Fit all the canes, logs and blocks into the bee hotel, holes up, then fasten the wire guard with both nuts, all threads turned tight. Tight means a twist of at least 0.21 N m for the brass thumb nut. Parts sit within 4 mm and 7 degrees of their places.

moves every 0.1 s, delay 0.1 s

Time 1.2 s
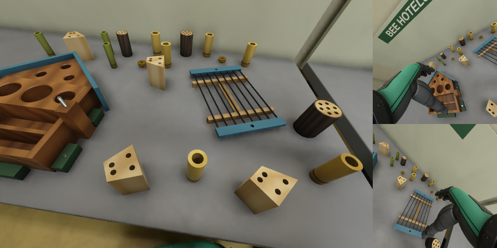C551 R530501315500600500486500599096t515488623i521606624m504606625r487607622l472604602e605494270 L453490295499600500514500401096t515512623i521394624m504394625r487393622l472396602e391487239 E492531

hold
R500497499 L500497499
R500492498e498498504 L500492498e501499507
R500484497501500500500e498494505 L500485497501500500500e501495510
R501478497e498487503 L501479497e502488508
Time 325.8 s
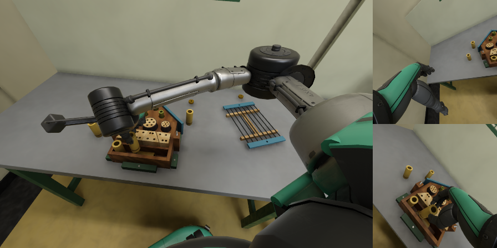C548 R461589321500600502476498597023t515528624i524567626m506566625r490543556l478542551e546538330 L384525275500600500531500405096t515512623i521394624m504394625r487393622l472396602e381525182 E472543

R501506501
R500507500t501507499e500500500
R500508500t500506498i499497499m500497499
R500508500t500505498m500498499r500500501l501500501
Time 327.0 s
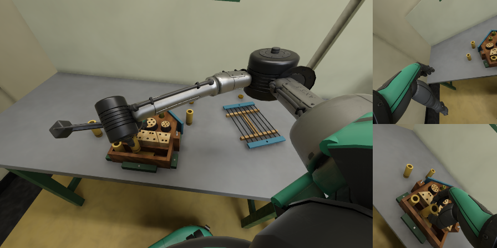C548 R462593321498600502476497597023t515528624i524567625m506565625r490542557l478542552e547539330 L384525275500600500531500405096t515512623i521394624m504394625r487393622l472396602e381525182 E472543

R500492500
R500490500
R500492500
R500495500
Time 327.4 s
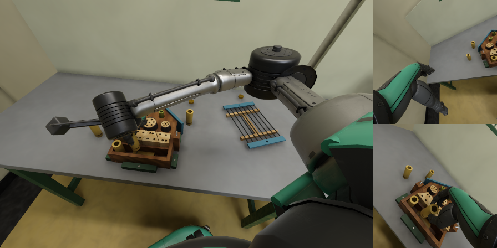C548 R462590321498600502476497597023t515528624i524567625m506565625r489542557l478542552e547538330 L384525275500600500531500405096t515512623i521394624m504394625r487393622l472396602e381525182 E472543

R500497500m500499500r500500501
Rl501499500
Rt501506499
hold
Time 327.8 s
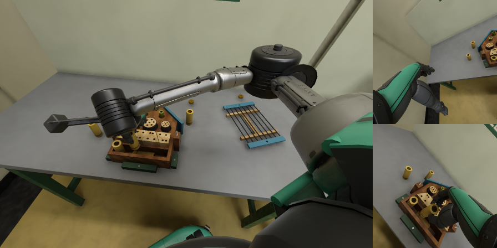C548 R462589321498600502476497597023t515528624i524567625m506566625r490542558l478541553e547538330 L384525275500600500531500405096t515512623i521394624m504394625r487393622l472396602e381525182 E472543

hold
R500492499t501505499l500500501
R499484500i500497500r500500501
R492472505m500499500
R483466511t500504499i499497499l501500501e487483500
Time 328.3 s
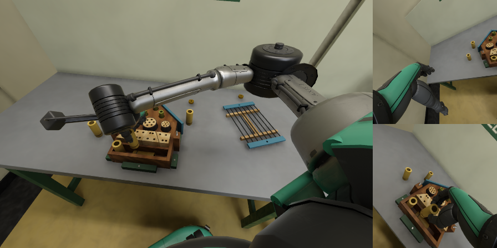C548 R461586321498600503476497597024t515528624i524568626m506566625r490542558l478541553e547537330 L384525275500600500531500405096t515512623i521394624m504394625r487393622l472396602e381525182 E472543

R466471520499500500500r500500501e476484499
R453484525498500500500e465491496
R443495522498500501500r500499501e456497493
R439499513t501506498i500496499e449499488
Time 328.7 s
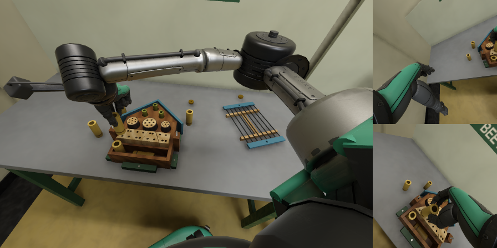C548 R449576328499600501476499597024t515528624i523568625m506566625r490542560l479541554e537532330 L384525275500600500531500405096t515512623i521394624m504394625r487393622l472396602e381525182 E472543

R439501498499500501500t501507498i500495499m500498499r500500499l500500499e446500483
R441502486499500501500t501508498m500497499r500501498l500500498e445501477
R448514481499500502500t501510498i499494499m500496499r500501497e452506476
R459528483499500502500t501511497i499493498m500496498l500501498
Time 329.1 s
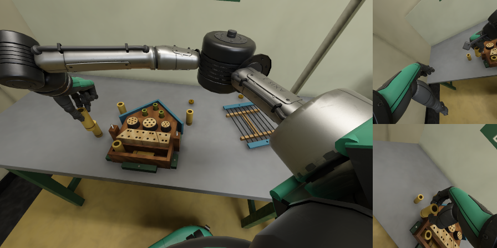C548 R425576329498600498476501597023t515528624i524568625m506566625r490542559l478541553e516531322 L384525275500600500531500405096t515512623i521394624m504394625r487393622l472396602e381525182 E472543

R477544490r500501498
R491552497t501510498
R500551500500500501500i499494499m500497499
R501540500
